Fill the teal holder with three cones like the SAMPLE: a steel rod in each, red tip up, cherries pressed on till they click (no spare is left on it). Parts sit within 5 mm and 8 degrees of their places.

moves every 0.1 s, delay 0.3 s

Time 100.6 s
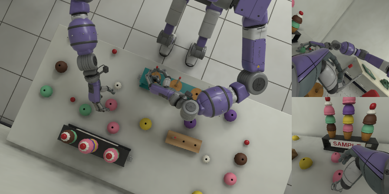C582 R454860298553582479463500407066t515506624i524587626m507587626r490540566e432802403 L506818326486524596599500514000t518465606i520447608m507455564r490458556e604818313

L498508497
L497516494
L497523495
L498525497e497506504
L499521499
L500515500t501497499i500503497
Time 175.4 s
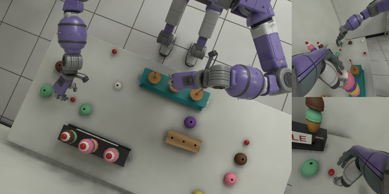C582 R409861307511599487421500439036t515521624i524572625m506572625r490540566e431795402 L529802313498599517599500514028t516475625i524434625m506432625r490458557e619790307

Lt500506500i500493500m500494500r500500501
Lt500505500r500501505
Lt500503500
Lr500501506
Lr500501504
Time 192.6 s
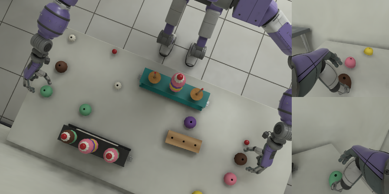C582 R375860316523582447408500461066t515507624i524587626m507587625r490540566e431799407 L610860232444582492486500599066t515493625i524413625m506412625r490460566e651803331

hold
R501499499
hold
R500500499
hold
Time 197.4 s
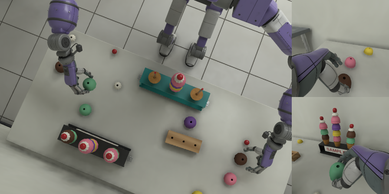C582 R436837314555582485473500404050t516514625i524579625m506579625r490543555e429792418 L610860232444582492486500599066t515493625i524413625m506412625r490460566e651803331

R543481500500481500500
R544481499500480500500
R543480499500481500500
R542482500501481500500e503496477
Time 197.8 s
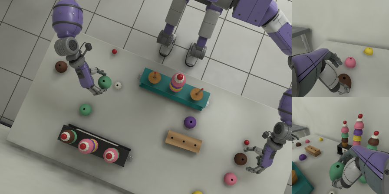C582 R454829314557582500500500400050t516514625i524579625m506579625r490543555e429792414 L610860232444582492486500599066t515493625i524413625m506412625r490460566e651803331

R542482500500481499500
R543481500500481499500
R544481500500481500500t500512498
R543481500500482500500
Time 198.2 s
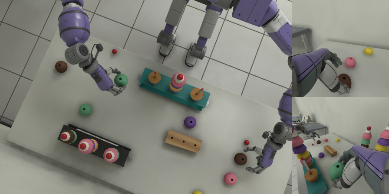C582 R471821315555582516528500404050t516514625i524579625m506579625r490543555e430791404 L610860232444582492486500599066t515493625i524413625m506412625r490460566e651803331

R540482500500483500500
R532486500501486500500
R521491500500491500500
R509496500500496499500
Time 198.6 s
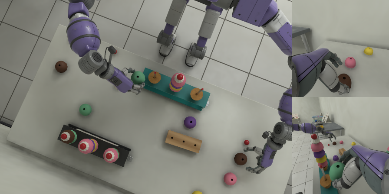C582 R489813315548582530553500415050t515514624i524579625m506579625r490543555e433791392 L610861232444582492486500599066t515493625i524413625m506412625r490460566e651803331

hold
hold
hold
hold
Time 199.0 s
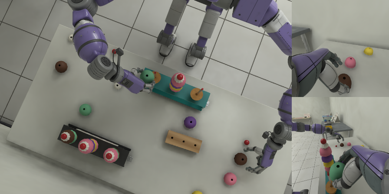C582 R496810315545582535562500421050t515514624i524579625m506579625r490543555e436790384 L610860232444582492486500599066t515493625i524413625m506412625r490460566e651803331

hold
R500501500
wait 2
R501500501
R509501507
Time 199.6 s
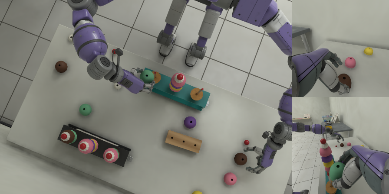C582 R496810315545582535562500421050t515514624i524579625m506579625r490543555e436791384 L610860232444582492486500599066t515493625i524413625m506412625r490460566e651803331

R517503512e497498506
R520503515
R519503513
R512504508
R504505503
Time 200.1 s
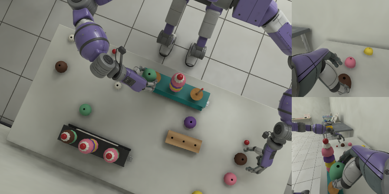C582 R500811318545582535562500421050t515514624i524578625m506579625r490543555e435790385 L610860232443582492486500599066t515493625i524413625m506412625r490460566e651803331

R500506501
R500507500
R500506500
R500504500
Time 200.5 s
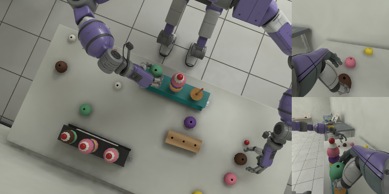C582 R505812321545582535562500421050t515514624i524578625m506579625r490543555e435791387 L610861232443582492486500599066t515493625i524413625m506412625r490460566e651803331

R500502500
hold
hold
hold
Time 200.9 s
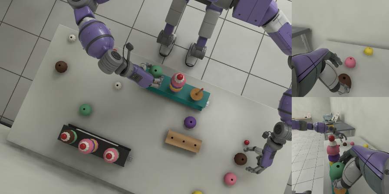C582 R505815322545582535562500421050t515514624i524578625m506579625r490543555e435792387 L610861232443582492486500599066t515493625i524413625m506412625r490460566e651803331

R499510500
R499520501
R499531501
R500538501
R500541500
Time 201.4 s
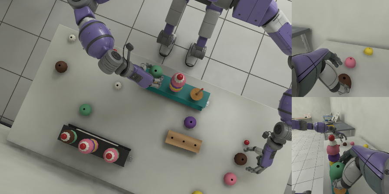C582 R505816321545582535562500421050t515514624i524578625m506579625r490543555e435793387 L610860232443582492486500599066t515493625i524413625m506412625r490460566e651803331

R500538501e502513504
R500531500e502509502
R500521500t501509499i499496500m500496499
R500510500t500503500i500499500m500498500
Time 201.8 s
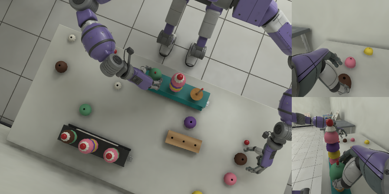C582 R505831322545582535562500421050t515514624i524578625m506579625r490543555e435799389 L610860232444582492486500599066t515493625i524413625m506412625r490460566e651803331

Rt500499500i500501500m500501500
R500500500t500499500i500501500m500501500
Rt500498500i500502500m500502500
Rt500498500i500503500m500502500
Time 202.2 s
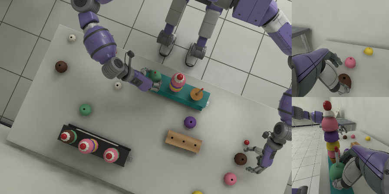C582 R505841322545582535562500421051t515513624i524579626m506579626r490543555e436803390 L610860232444582492486500599066t515493625i524413625m506412625r490460566e651803331

Rt500495500i500505500m500505500r500499502
Rt500497500r500499505
Rr500499505
Rr500499505
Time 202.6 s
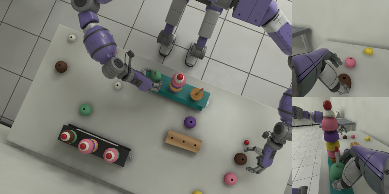C582 R505841322545582535562500421056t515511624i524582626m506582626r490543555e436803390 L610860232444582492486500599066t515493625i524413625m506412625r490460566e651803331

Rr500499505
Rr500499505
hold
Rr500499502
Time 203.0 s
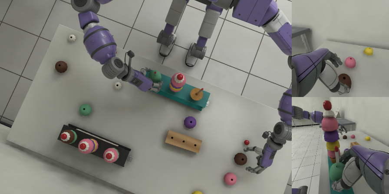C582 R505841322545582535562500421062t515508624i524585626m506586626r490542561e436803390 L610860232443582492486500599066t515493625i524413625m506412625r490460566e651803331

hold
R498499499
R489494492
R479489484
R469488481500502500500
R462490485500504500500t500498500i500502500m500502500
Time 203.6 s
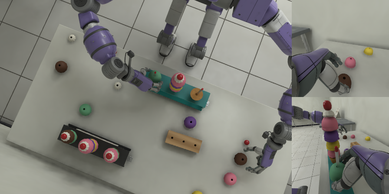C582 R505841322545582535562500421062t515508624i524585626m506586626r490540566e436802390 L610860232443582492486500599066t515493625i524413625m506412625r490460566e651803331

R455498496500508500500
R450506507500512500500e488494529
R448511513500514500500e487494536
R449512515500514500500e490496535
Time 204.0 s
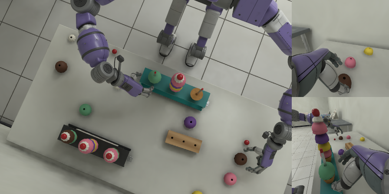C582 R493836315547582534559500420063t515508624i524586626m506586626r490540566e436801389 L610861232444582492486500599066t515493625i524413625m506412625r490460566e651803331

R451512515500515501500e492496533
R450513515500515501500e494495532
R449513515500515500500e495494528
R449512516500514500500
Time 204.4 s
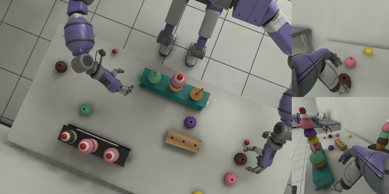C582 R472840319552582525543499410066t515506624i524587626m506587626r490540566e432799402 L609860232443582492486500599066t515493625i524413625m506412625r490460566e651803331

R449513516501514500500
R449513516500515500500
R449513516500515500500
R450512515500514501500
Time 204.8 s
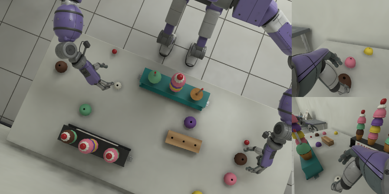C582 R451845325556582513523499403066t515506624i524587626m506587626r490540566e430797414 L610861232443582492486500599066t515493625i524413625m506412625r490460566e651803331

R450513515501514501500
R450513515500515500500
R449513516500515500500
R450513516500515501500e500502498
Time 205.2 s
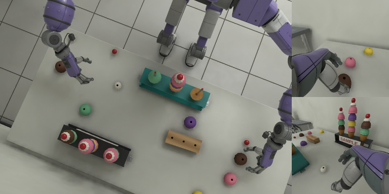C582 R430850332558582501503500400066t515506624i524587626m506587626r490540566e429796421 L610860232443582492486500599066t515493625i524413625m506412625r490460566e651803331

R450512515500515501500e500504493
R452512514500514500500e502507488
R459511513501512500500
R468508510501510501500
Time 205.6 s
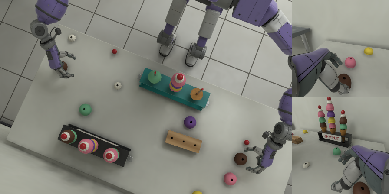C582 R409855338557582489481500402066t515506624i524587626m506587626r490540566e430797421 L610860232443582492486500599066t515493625i524413625m506412625r490460566e651803331

R482505505
hold
R500500499500500500500
hold
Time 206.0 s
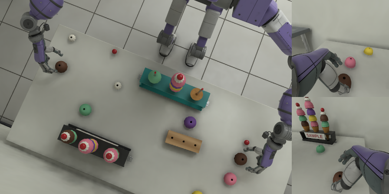C582 R392859343554582479464500407066t515506624i524587626m506587626r490540566e430800416 L609861232444582492486500599066t515493625i524413625m506412625r490460566e651803331

R500502500
R502511499
R503521498
R504524497
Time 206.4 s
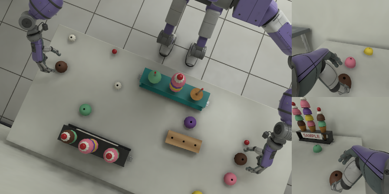C582 R390860344553582479463500407066t515506624i524587626m506587626r490540566e431801415 L610860232444582492486500599066t515493625i524413625m506412625r490460566e651803331

R504522498
R504520498
R503517499
R502510499
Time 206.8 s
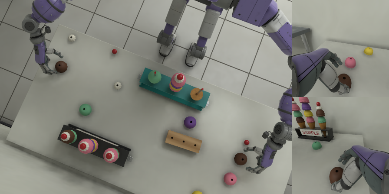C582 R391868343553582479463500407066t515506624i524587626m506587626r490540566e432805411 L610861232444582492486500599066t515493625i524413625m506412625r490460566e651803331

hold
hold
Rt500503500i500498500m500497500
Rt500505500i500496500m500495500
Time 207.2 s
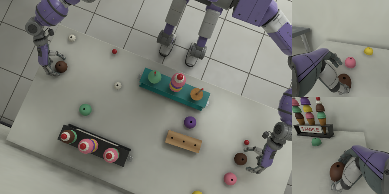C582 R393874342553582479463500407066t515506624i524587626m506587626r490540566e434809408 L610860232444582492486500599066t515493625i524413625m506412625r490460566e651803331

Rt500505500i500496500
Rt500505500i500495500m500495500
Rt500504500i500495500m500495500
Rt500504500i500495500m500495500
Rt500499500i500495500m500499500
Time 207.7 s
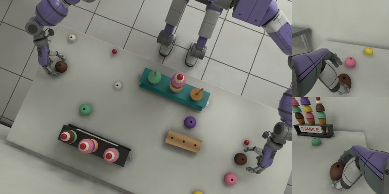C582 R393874342553582479463500407057t515511624i524583626m506583626r490540566e434809408 L610860232444582492486500599066t515493625i524413625m506412625r490460566e651803331

Ri500495500
Rt500504500i499499500m500498499
Rt501511500i499498500m500495499r500500498
R500498500t501515498i499497499m500494498r500500497
R500486499t501513499i500495499m500494499r500500497
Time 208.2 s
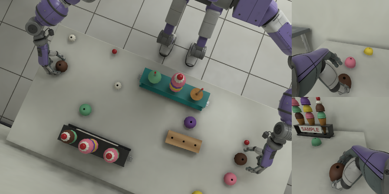C582 R393874342553582479463500407053t515511624i524577626m506580626r490540566e434809408 L610860232443582492486500599066t515493625i524413625m506412625r490460566e651803331

R503472499i500493499m500493499r500500497
R514464497500497500500t500511499r500500497
R528464495500494500500r500500497e492472534
R539468491500491500500e494474527
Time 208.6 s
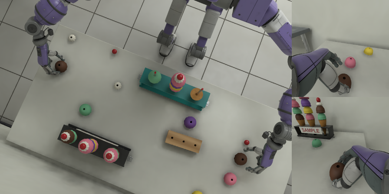C582 R393870342553582479463500407050t515514624i524579625m506579625r490540563e433807410 L609861232443582492486500599066t515493625i524413625m506412625r490460566e651803331

R544473490499490499500t500512498r500501497
R546476488499490499500
R547476488500489500500
R548475488500489500500r500501498
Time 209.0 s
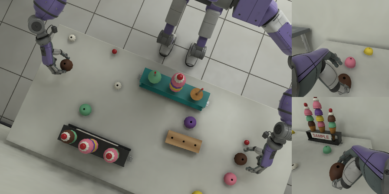C582 R405856339554582484471500404050t515513625i524578625m506578625r490540560e430797423 L610861232443582492486500599066t515493625i524413625m506412625r490460566e651803331

R547475489500489499500
R547475489500489499500
R547476488500490499500r500501499
R547476488500490499500
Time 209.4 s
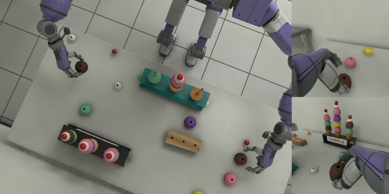C582 R425846335556582492486500401050t515513624i524578625m506578625r490542557e429792428 L610860232444582492486500599066t515493625i524413625m506412625r490460566e651803331

R547476488500489500500e499498490
R547476488500489500500e499499487
R548475488499489500500e499501484
R547477489500490499500e499501480
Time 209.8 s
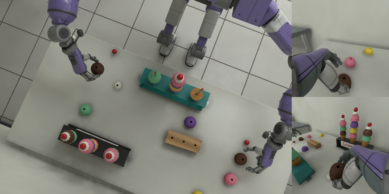C582 R444836330557582501501500400050t515513624i524578625m506578625r490543556e429790427 L610860232444582492486500599066t515493625i524413625m506412625r490460566e651803331

R547476489500490499500e500502476
R547475488500490499500e501503472
R548476488500489500500e502502469
R547476489500489500500
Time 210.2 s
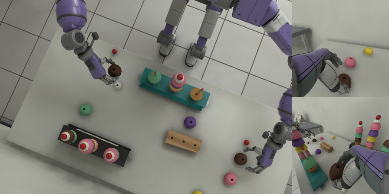C582 R464826325556582509516500401050t515513624i524578625m506578625r490543556e429790420 L610861232444582492486500599066t515493625i524413625m506412625r490460566e651803331

R546476489500490499500
R540480490500492499500t502513499
R531484492499493500500
R518490496
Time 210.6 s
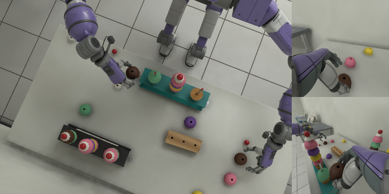C582 R484816321554582518532500405050t515513624i524578625m506578625r490543556e429791407 L610860232444582492486500599066t515493625i524413625m506412625r490460566e651803331

hold
hold
hold
R510502504
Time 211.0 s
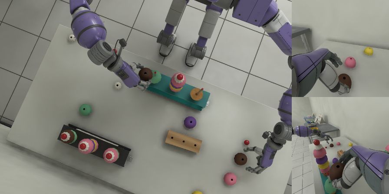C582 R495810318553582522539500408050t516513624i524578625m506578625r490543556e431791396 L610861232444582492486500599066t515493625i524413625m506412625r490460566e651803331

R520503508
R525503510
R522503508
R514505505
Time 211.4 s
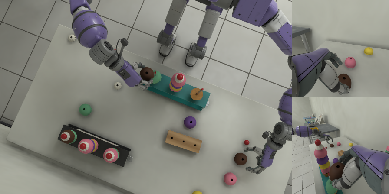C582 R497811319553582522539500408050t516513624i524578625m506578625r490543556e431791396 L609860232444582492486500599066t515493625i524413625m506412625r490460566e651803331

R505506502t500513498
R500506500
R500506500
R500505500
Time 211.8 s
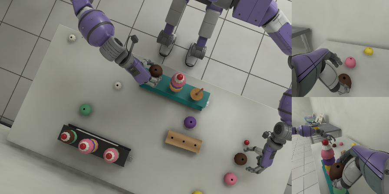C582 R505812322553582522539500408050t516513624i524578625m506578625r490543556e432792395 L610861232443582492486500599066t515493625i524413625m506412625r490460566e651803331

R500504500
R499503500
hold
R500500500
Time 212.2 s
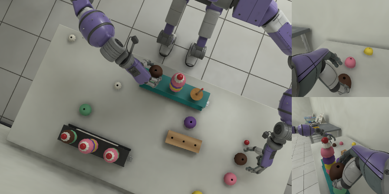C582 R505815322553582522539499408050t515513624i524578625m506578625r490543556e432793396 L610860232443582492486500599066t515493625i524413625m506412625r490460566e651803331

hold
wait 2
R500509500
R500519500e500504503
R499529500e500507505
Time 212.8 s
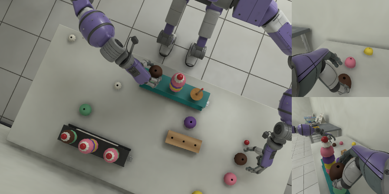C582 R505815322553582522539499408050t515513624i524578625m506578625r490543556e432793396 L610860232443582492486500599066t515493625i524413625m506412625r490460566e651803331

R499531500
R500527500
R500519500t500509500i499496500m500495499
R500510500t500503500i500499500m500498500
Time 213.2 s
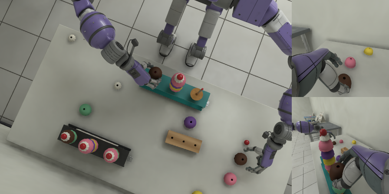C582 R505824322553582522539500408050t515513624i524578625m506578625r490543556e432795397 L610860232444582492486500599066t515493625i524413625m506412625r490460566e651803331

Rt500499500i500501500m500501500
Rt500499500m500502500
Rt500499500i500502500m500502500
Rt500498500i500503500m500502500
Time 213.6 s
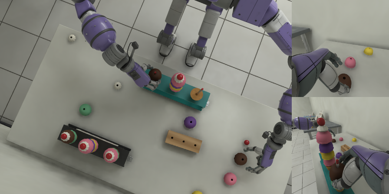C582 R505831322553582522539499408052t515512624i524579626m506579626r490543556e432798398 L610860232443582492486500599066t515493625i524413625m506412625r490460566e651803331

Rt500495500i500506500m500505500r500499502
Rt500497500r500499505
Rr500499505
Rr500499506
Rr500499505
Rr500499504
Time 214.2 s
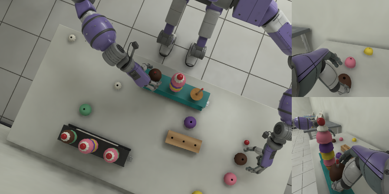C582 R505831322553582522539499408062t515508624i524585626m506585626r490542559e432798398 L610860232444582492486500599066t515493625i524413625m506412625r490460566e651803331

hold
Rr500500501
Rr500500501
R498499499
R487494494
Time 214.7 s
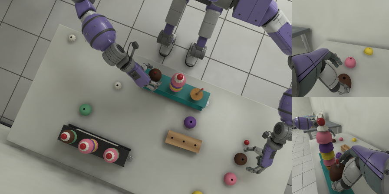C582 R505831322553582522539499408062t515508624i524585626m506585626r490540565e432798398 L610860232444582492486500599066t515493625i524413625m506412625r490460566e651803331

R474489490
R462488491500502501500
R457493498500504502500t500503500i499498500m500497500
R455502511499506503500t500505500i499495500m500495500
R454512524498509505500t500505500m500495500
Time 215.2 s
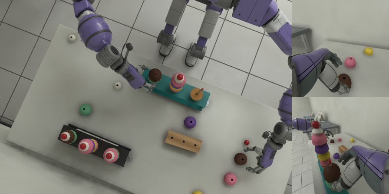C582 R498828319553582522538499408062t515508624i524585626m506585626r490540566e432798398 L610860232443582492486500599066t515493625i524413625m506412625r490460566e651803331

R455517531498511506500t500505500i500495500m500495500
R456517532499511506500t500504500i500496500
R456517531499510506500t500504500i500498500
R456518531499510506500t500501500i500498500
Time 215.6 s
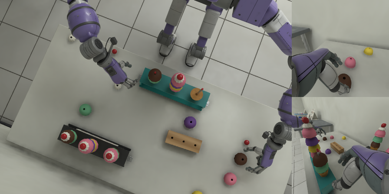C582 R479830325550585514528500404053t515512624i523581626m506580626r490540566e429795410 L609861232443582492486500599066t515493625i524413625m506412625r490460566e651803331

R457518531499511506500t500502500i500498500m500498500
R458518531500511506500t499500500i500499500m500499500
R457518531500510506500
R456518531500510506500
